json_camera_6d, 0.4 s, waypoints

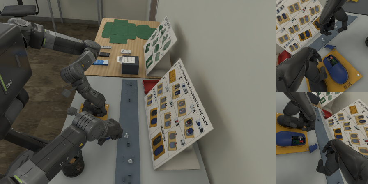R -123 189 735, -12 75 66, 59 -47 65, 14, tips 17 27 107, 17 67 108, 7 43 74, -10 40 66, -22 39 59. L -198 110 831, -17 80 58, -98 -21 1, 9, tips 17 -30 105, 18 -63 107, 6 -43 74, -10 -40 66, -21 -39 59. Base. Camera 1493, 7 -76 -65
{"right": {"position": [-0.123, 0.189, 0.735], "rotation": [-0.796, -0.469, 0.382, 0.592, -0.474, 0.652], "gripper": 0.014, "thumb": [0.017, 0.027, 0.107], "index": [0.017, 0.067, 0.108], "middle": [0.007, 0.043, 0.074], "ring": [-0.010, 0.040, 0.066], "little": [-0.022, 0.039, 0.059]}, "left": {"position": [-0.198, 0.110, 0.831], "rotation": [-0.131, 0.561, -0.818, -0.977, -0.213, 0.010], "gripper": 0.009, "thumb": [0.017, -0.030, 0.105], "index": [0.018, -0.063, 0.107], "middle": [0.006, -0.043, 0.074], "ring": [-0.010, -0.040, 0.066], "little": [-0.021, -0.039, 0.059]}, "base": [0.000, 0.000, 0.000]}

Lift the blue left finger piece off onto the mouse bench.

{"right": {"position": [-0.112, 0.199, 0.704], "rotation": [-0.920, -0.308, 0.242, 0.384, -0.583, 0.716], "gripper": 0.014, "thumb": [0.017, 0.027, 0.107], "index": [0.017, 0.067, 0.108], "middle": [0.007, 0.043, 0.074], "ring": [-0.010, 0.040, 0.067], "little": [-0.021, 0.039, 0.059]}, "left": {"position": [-0.212, 0.132, 0.819], "rotation": [0.032, 0.576, -0.817, -0.985, -0.122, -0.124], "gripper": 0.011, "thumb": [0.017, -0.028, 0.106], "index": [0.017, -0.066, 0.107], "middle": [0.006, -0.043, 0.074], "ring": [-0.010, -0.040, 0.067], "little": [-0.021, -0.039, 0.060]}, "base": [0.000, 0.000, 0.000]}
